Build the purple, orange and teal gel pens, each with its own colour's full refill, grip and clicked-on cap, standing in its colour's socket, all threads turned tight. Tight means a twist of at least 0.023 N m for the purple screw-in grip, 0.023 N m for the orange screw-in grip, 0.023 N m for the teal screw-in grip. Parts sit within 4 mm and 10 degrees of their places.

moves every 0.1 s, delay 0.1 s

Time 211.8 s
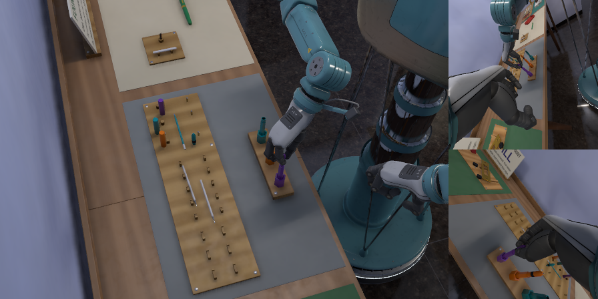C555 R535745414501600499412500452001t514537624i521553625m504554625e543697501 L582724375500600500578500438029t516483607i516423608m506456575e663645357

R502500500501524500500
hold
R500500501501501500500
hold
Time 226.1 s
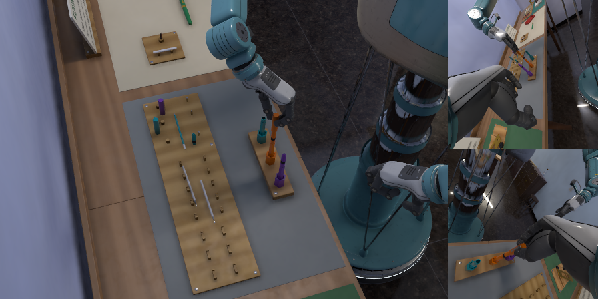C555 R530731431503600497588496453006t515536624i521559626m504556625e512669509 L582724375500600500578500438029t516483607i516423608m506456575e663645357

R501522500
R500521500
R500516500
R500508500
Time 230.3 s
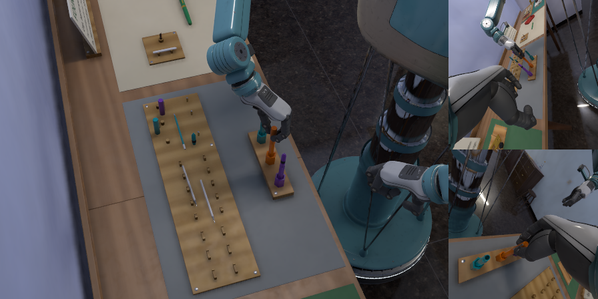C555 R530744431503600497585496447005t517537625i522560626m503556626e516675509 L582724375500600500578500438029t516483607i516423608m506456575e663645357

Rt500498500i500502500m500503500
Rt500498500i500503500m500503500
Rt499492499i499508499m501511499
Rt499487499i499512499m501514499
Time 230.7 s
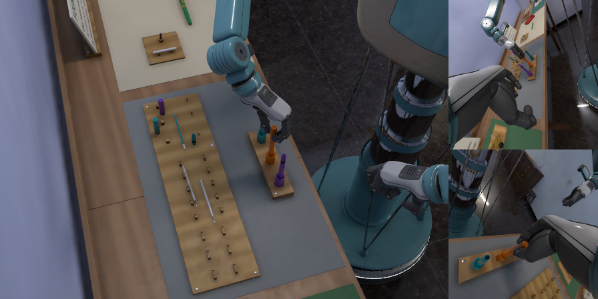C555 R530744431503600497585496447011t517535625i522563626m503559626e516675509 L582724375500600500578500438029t516483607i516423608m506456575e663645357

Rt499487500
Rt499491500i500505500
hold
hold
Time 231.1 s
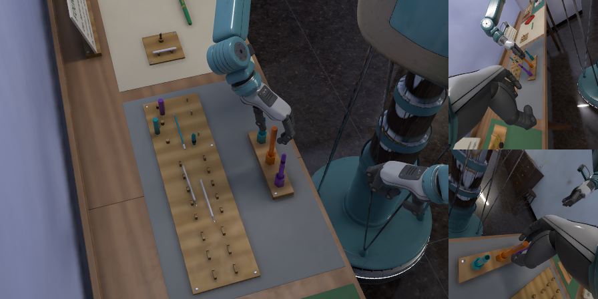C555 R530744431503600497585496447036t516522624i521573625m504572625e516675509 L582724375500600500578500438029t516483607i516423608m506456575e663645357

hold
hold
R500493500
R500481500e493490504
R499472501e490485507
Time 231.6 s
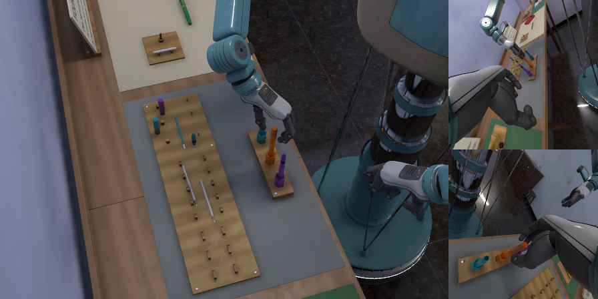C555 R530742431503600497585496447037t516521624i521573625m504573625e516674509 L582724375500600500578500438029t516483607i516423608m506456575e663645357

R498468502500501500500
R490474506500506500500
R477486513500513500500
R463499521501520500500
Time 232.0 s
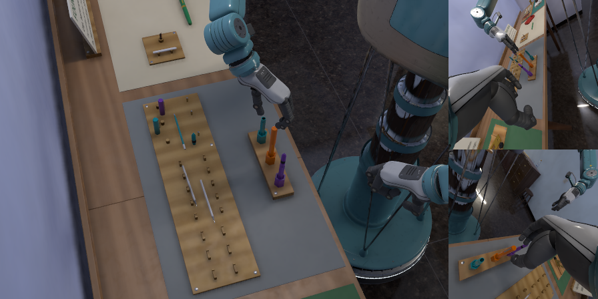C555 R527731433502600496581496442037t516521624i521573625m504573625e512668513 L582724375500600500578500438029t516483607i516423608m506456575e663645357

R453507527501526500500
R448511529501530500500
R446513530501531500500
R446513530501530500500
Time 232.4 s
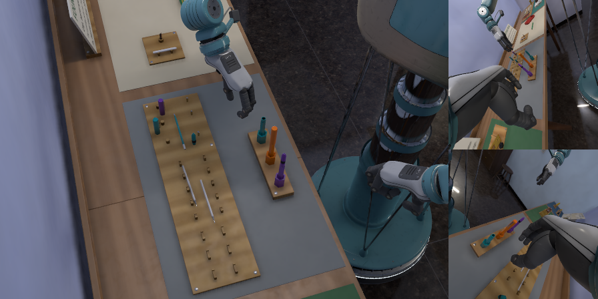C555 R507734444501600497553497415037t516521624i521573625m504573625e511662526 L582724375500600500578500438029t516483607i516423608m506456575e663645357

R446512530501530500500
R446512530501530500500
R446513530501530501500e501495508
R447514529501529501500e500497503
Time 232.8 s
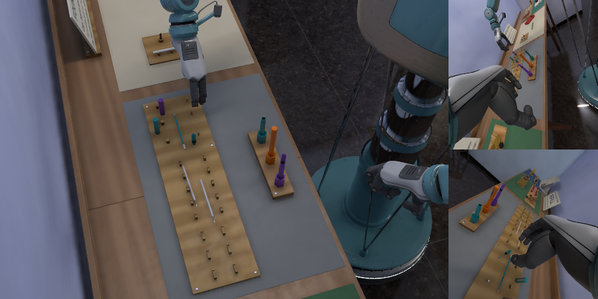C555 R483739457501600498511498401037t516521624i521573625m504573625e513659534 L582724375500600500578500438029t516483607i516423608m506456575e663645357

R450516527501527501500
R460520522501523501500
R473527515501516500500
R485529508501509500500
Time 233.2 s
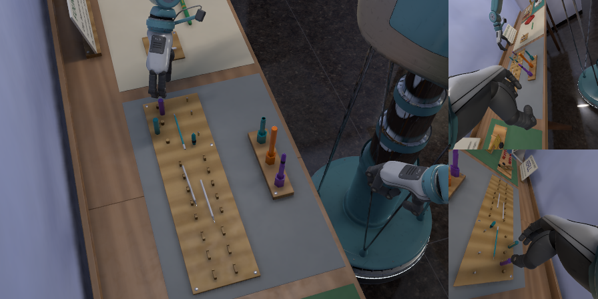C555 R464747468500600499474500403037t515521624i521573625m504573625e513660533 L582724375500600500578500438029t516483607i516423608m506456575e663645357

R493527503
R498519500500501501500
R501510499
hold
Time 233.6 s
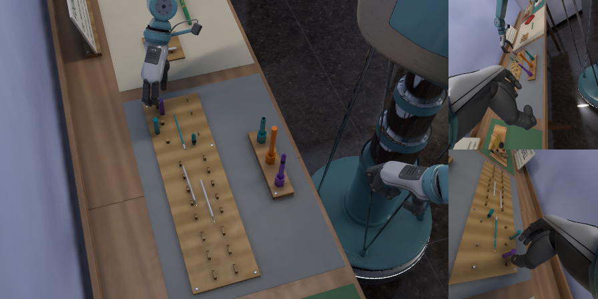C555 R461756469500600500469500405037t515521624i521573625m504573625e515669527 L582724375500600500578500438029t516483607i516423608m506456575e663645357

hold
hold
R500506500t500505500i500495500m500495500
R500513501
R500516501i500495500
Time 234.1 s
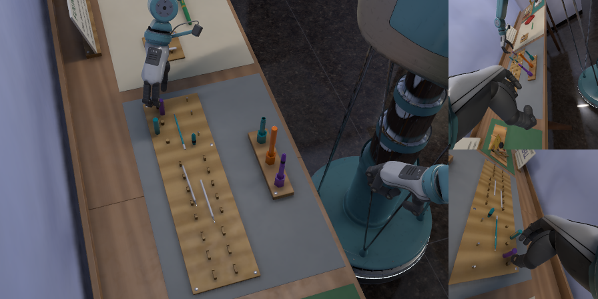C555 R461757469500600500469500405035t516522624i521572625m504572625e516670526 L582724375500600500578500438029t516483607i516423608m506456575e663645357

R500515500t500503500i500495500m500495500
R500511500t499503500i500495500m500495500
R501508500i500495500
R500504500t500503500i500495500m500495500
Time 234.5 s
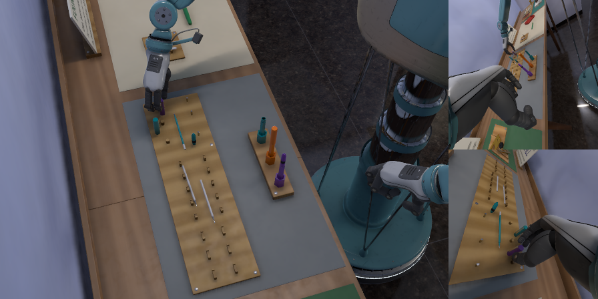C555 R462763470500600500469500405024t516527624i521565625m504565625e518674521 L582724375500600500578500438029t516483607i516423608m506456575e663645357

R500501499500499500500t500503500i500495500m500495500
Rt500503500i500495500
Rt500504500i500495500m500495500
Rt500504500i500495500m500495500
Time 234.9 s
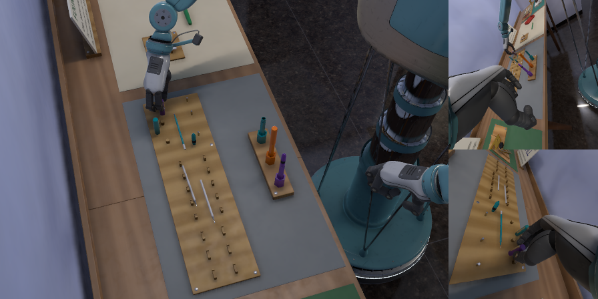C555 R462764469500600500470500405015t515530624i521559625m504560625e518675519 L582724375500600500578500438029t516483607i516423608m506456575e663645357

Rt500504500i500495500m500495500
Rt500499500i500499500m500495500
Rt500501500i500498499m499500500
Rt501506498i499496498m500499499
